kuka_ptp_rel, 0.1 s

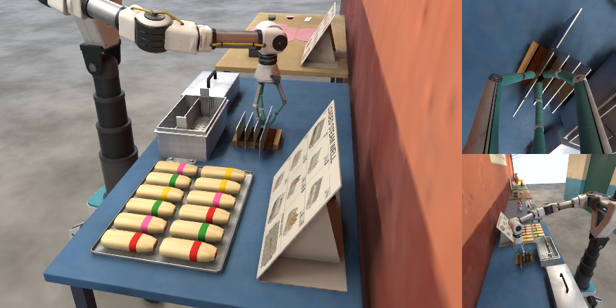R joints 75 12 -80 49 -106 85 27, 659 -16 83, 0 0 -100, -99 -16 0, 20, tips 0 -16 199, 14 8 199, -14 8 199. Torso joints 430. Base. Camera 1038 -1284 689, -33 81 -49, 93 37 -1

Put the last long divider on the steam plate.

PTP_REL {A1 -0.19, A2 -0.04, A3 -0.06, A4 -0.10, A5 -0.07, A6 -0.22, A7 -0.04}
GRIP(20.2)
